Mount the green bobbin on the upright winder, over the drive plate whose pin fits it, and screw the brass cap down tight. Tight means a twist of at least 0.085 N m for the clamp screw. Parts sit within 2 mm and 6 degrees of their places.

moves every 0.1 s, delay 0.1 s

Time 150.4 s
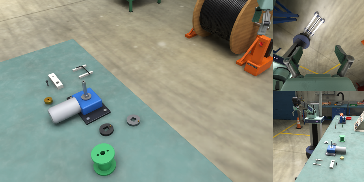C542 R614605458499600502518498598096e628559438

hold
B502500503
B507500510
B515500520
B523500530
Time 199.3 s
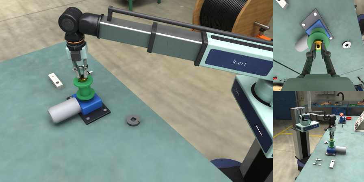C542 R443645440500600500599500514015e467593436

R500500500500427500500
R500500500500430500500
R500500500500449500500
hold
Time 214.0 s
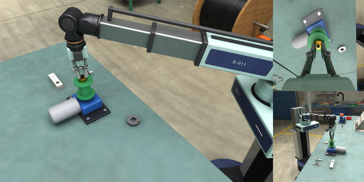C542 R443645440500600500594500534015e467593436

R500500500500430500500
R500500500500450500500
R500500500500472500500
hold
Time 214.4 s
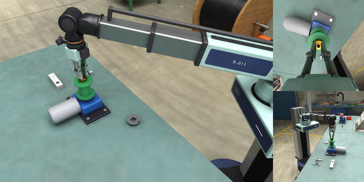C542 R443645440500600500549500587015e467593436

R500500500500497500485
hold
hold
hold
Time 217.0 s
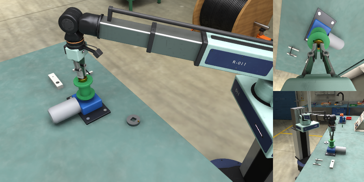C542 R442645440499600500454500411008e467593436

R502501499499573499500
R501500499500573500500
R501501498500573500500
R501501498500573500500
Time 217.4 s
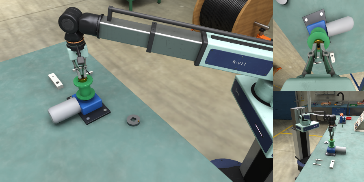C542 R442645440500600500404500474008e467593437

R501501498499573500500
R501501498499573500500
R500501498499573500500
R500501498499573500500
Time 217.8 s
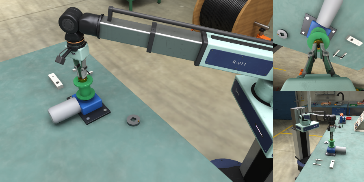C542 R443645440500600500415500553008e467593436

R500501498499573500500
R500501498499569500500
R500501499500550500500
R500501499500528500514
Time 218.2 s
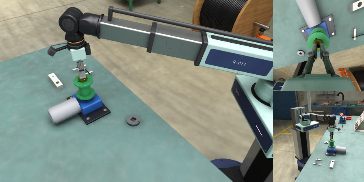C542 R443646440500600500479500598008e467593436

R500501499500511500507
hold
hold
R499500500
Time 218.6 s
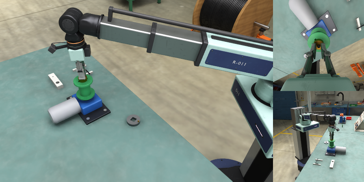C542 R443646439500600500495500600015e467593436

hold
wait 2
R500500500500477500500
R500500500500455500500
R500500500500437500500
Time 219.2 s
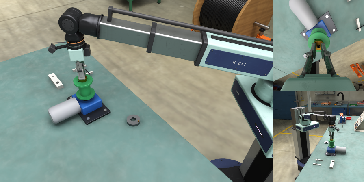C542 R443646440500600500490500600015e467593436

R500500500500431500500
R500500500500429500500
R500500500500429500500
R500500500500429500500
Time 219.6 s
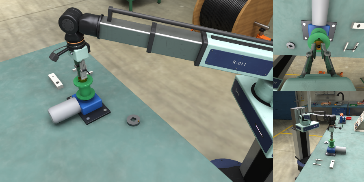C542 R443646440500600500426500567015e467593436

R500500500500429500500
R500500500500428500500
R500500500500428500500
R500500500500428500500
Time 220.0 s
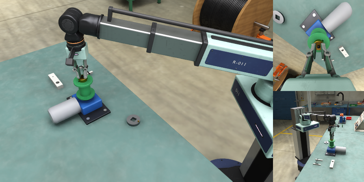C542 R443646440500600500400500494015e467593436

R500500500500429500500
R500500500500429500500
R500500500500429500500
R500500500500428500500
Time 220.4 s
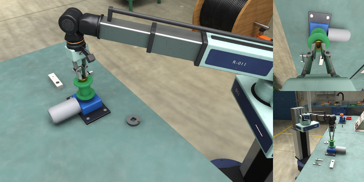C542 R443646440500600500435500424015e467593436

R500500500500428500500
R500500500500428500500
R500500500500429500500
R500500500500429500500
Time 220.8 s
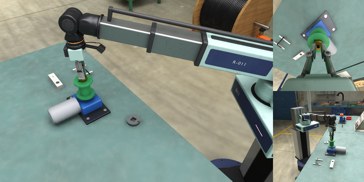C542 R443646440500600500511500401015e467593436

R500500500500429500500
R500500500500428500500
R500500500500428500500
R500500500500428500500
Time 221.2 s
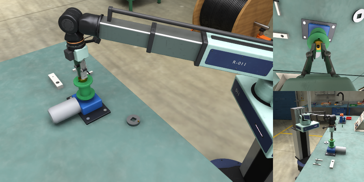C542 R443646440500600500579500439015e467593436

R500500500500429500500
R500500500500429501500
R500500500500432501500
R500500500500451500500
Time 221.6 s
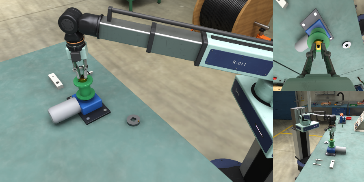C542 R443646440500600500599500514015e467593436

R500500500500472500500
hold
R500500500500497500485
hold
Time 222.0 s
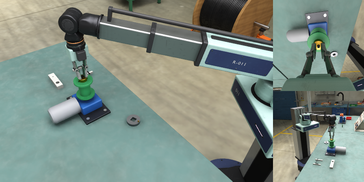C542 R443646440500600500584500555015e467593436

hold
hold
hold
hold
R500500500500523500500
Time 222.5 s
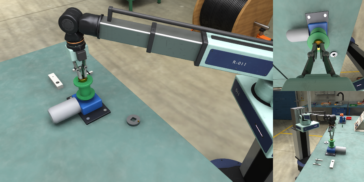C542 R443646440500600500584500555008e467593436

R500500500500546500500
R500500500500564500500
R500500500500570500500
R500500500500572500500
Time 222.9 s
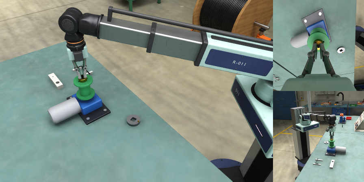C542 R443646440500600500598500519008e467593436

R501500500500572500500
R501500500500572500500
R501500500500573500500
R501500500500573499500
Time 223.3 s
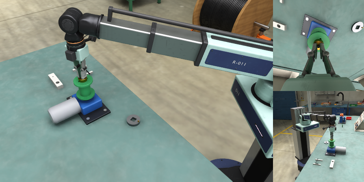C542 R442646440499600500582501443008e467593436

R501500500499573499500
R501500500499573499500
R502500500500573500500
R502500499500573500500
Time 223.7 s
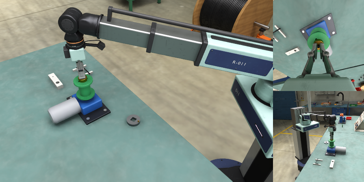C542 R442646440500600500514500401008e467593436

R502500499500572500500
R502500499499572500500
R501501499499573499500
R501501499499573499500
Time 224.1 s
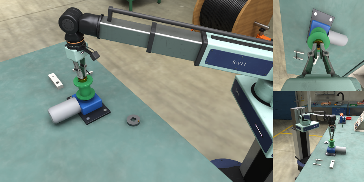C542 R442646440499600500437500422008e467593436

R501501499499573499500
R501501498500572500500
R501501498500573500500
R501501498500573500500
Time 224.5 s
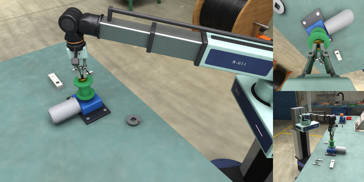C542 R442646440500600500400500493008e467593437

R501501498499573500500
R500501498499572500500
R500501498499569500500
R500501498499550500500
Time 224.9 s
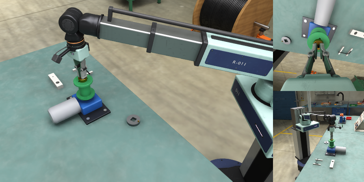C542 R443646440500600500427500568008e467593436

R500501499500528500514
R500501499500511500507
hold
hold
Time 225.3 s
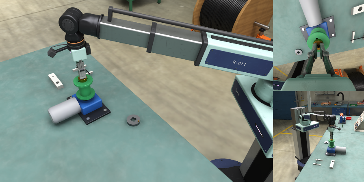C542 R443646440500600500463500593009e467593436

hold
hold
hold
hold
R500500500500478500500
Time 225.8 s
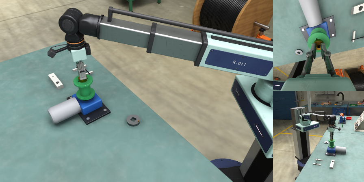C542 R443646440500600500463500593015e467593436

R500500500500457500500
R500500500500440500500
R500500500500435500500
R500500500500433500500
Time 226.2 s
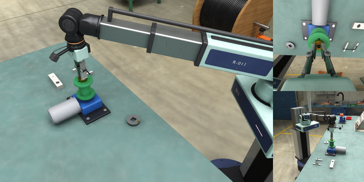C542 R443646440500600500426500568015e467593436

R500500500500433500500
R500500500500433500500
R500499500500433500500
R500499500500432500500
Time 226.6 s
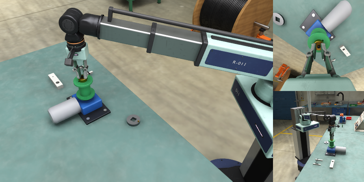C542 R443646440500600500400500499015e467593436

R500500500500432500500
R500500500500432500500
R500500500500433500500
R500500500500433500500
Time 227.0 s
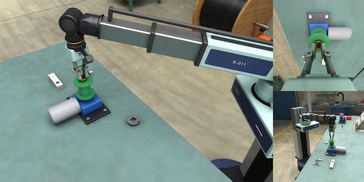C542 R443646440500600500429500430015e467593436

R500500500500432500500
R500500500500432500500
R500500500500432500500
R500500500500433500500
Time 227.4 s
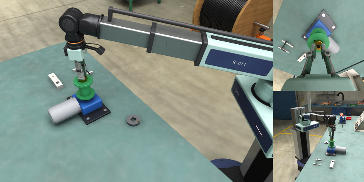C542 R443646440500600500497500400015e467593436

R500500500500433500500
R500500500500432500500
R500500500500432500500
R500500500500432500500
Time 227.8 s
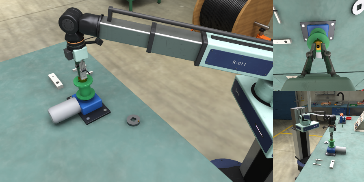C542 R443646440500600500567500425015e467593436

R500500500500436500500
R500500500500454500500
R500500500500474501500
hold
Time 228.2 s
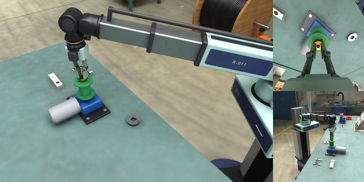C542 R443646440500600500598499481015e467593436

R500500500500497500485
hold
hold
hold
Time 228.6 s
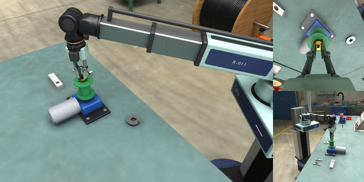C542 R442646440500600500599500486009e467593436

hold
hold
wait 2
R501500500500522500500
R501501500500544500500
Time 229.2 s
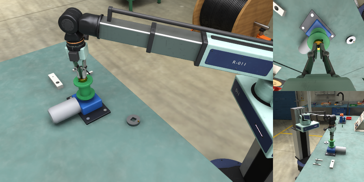C542 R442646440500600500599500485008e467593436

R501501500500562500500
R501501500500568500500
R501501500500570500500
R501501500500571499500
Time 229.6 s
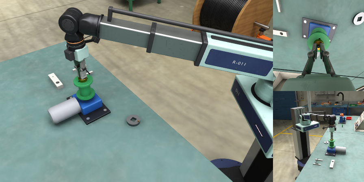C542 R442646440500600500570500428008e467593436

R501501499500571499500
R501501499499571499500
R501501499500571500500
R501501499500571500500
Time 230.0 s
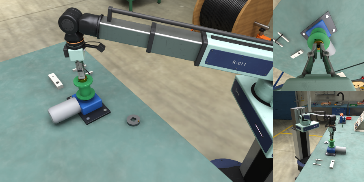C542 R442646440500600500498500400008e467593436

R501501499500570500500
R501501499499570500500
R501501499499571500500
R501501499499571500500
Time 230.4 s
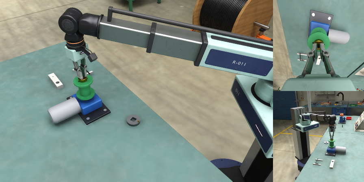C542 R442646440500600500428500430008e467593436

R501501499499571500500
R501501499499571499500
R501501499499571499500
R501501499500571499500
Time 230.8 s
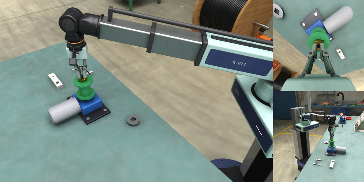C542 R442646440500600500400500502008e467593436

R501501499500571500500
R501501499500568500500
R500501499500557500500
R500501499500543500500
